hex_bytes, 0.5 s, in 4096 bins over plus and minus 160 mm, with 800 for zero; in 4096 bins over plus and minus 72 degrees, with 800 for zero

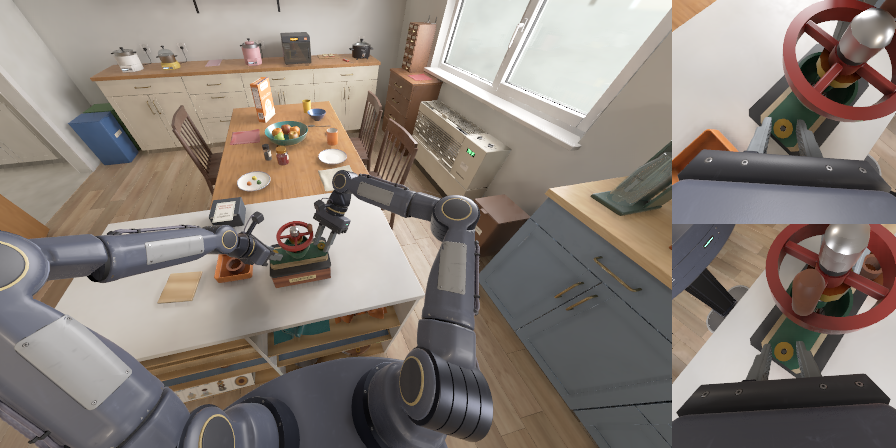R -48 598 459, -36 83 -44, -77 0 63, 35. L -201 599 424, 35 84 42, 77 0 -64, 35. Base. Camera 720, 0 73 68, 100 0 0

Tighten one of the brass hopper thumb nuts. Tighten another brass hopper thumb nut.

8077FE7FC8DB7FB6ABD8A8088097F88DE80F6B7D82800800800
